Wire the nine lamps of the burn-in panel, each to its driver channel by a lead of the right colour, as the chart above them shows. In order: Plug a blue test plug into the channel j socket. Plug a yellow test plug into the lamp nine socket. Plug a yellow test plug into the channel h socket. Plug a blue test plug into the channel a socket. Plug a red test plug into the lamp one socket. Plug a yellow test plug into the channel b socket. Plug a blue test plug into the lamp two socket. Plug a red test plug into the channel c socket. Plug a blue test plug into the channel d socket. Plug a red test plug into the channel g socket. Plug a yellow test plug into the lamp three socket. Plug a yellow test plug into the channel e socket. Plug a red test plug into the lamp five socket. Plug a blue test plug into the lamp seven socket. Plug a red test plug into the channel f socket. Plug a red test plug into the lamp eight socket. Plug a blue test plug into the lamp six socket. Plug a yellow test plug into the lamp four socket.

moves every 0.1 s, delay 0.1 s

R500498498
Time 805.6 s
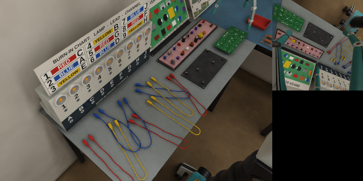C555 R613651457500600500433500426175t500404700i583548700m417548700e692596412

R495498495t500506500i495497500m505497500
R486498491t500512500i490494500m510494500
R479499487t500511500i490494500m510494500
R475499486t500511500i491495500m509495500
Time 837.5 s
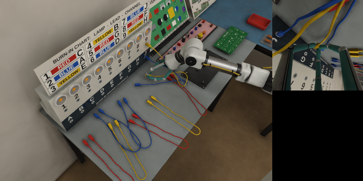C555 R520729433436576509485499401007t500487698i503507696m494507697e644674376

R490490517500521499500
R486498518500521499500
R484501516500521498500
R484503513500522498500
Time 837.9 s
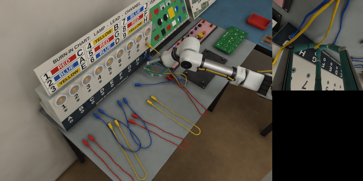C555 R517725440441577524461499408007t500487698i503507696m494507697e638679374

R486502509500520498500
R489502505500517499500e470515489
R493500502500513499500
R496500500
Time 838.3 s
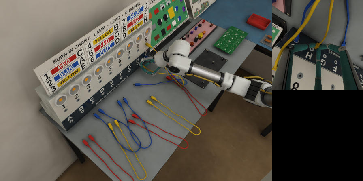C555 R513727445450579537440499420007t500487698i503507696m494507697e626684371

hold
R500499499501501500500
hold
hold
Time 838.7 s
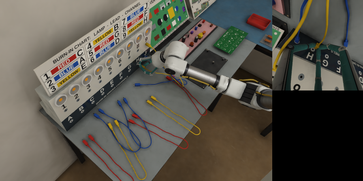C555 R512727446453579540435500424007t500487698i503507696m494507697e623686370

hold
R498499501503500503500t500521492i484485491m520485490
R496500503505501505500t500523492i483484491m521484489
R494500504505501505500t500523491i482484490m522484488
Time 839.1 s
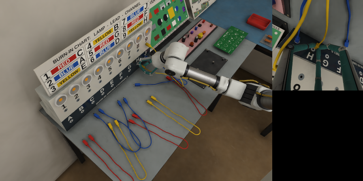C555 R511727446452577542435500424007t500487698i503507696m494507697e623687369

R494499504
R494499503503500503500
R495499502503500504500
R495499501505500506500t500525490i480483489m523483487
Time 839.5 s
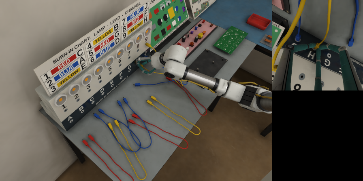C555 R509727448449573545434500425007t500487698i503507696m494507697e623688368

R494498502506500507500t500528488i477481486m527481485
R493499503506500508500t500531487i473479484m530479483
R492498503506500507500t500532486i471478482m532478481
R491498504505500506500m531478481
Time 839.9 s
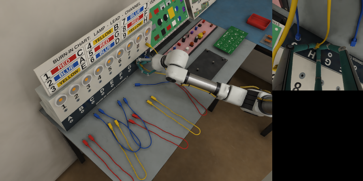C555 R508727449444567549434500425006t500488698i503507696m495507697e624690364

R490498504
R491498503502499503500
hold
hold
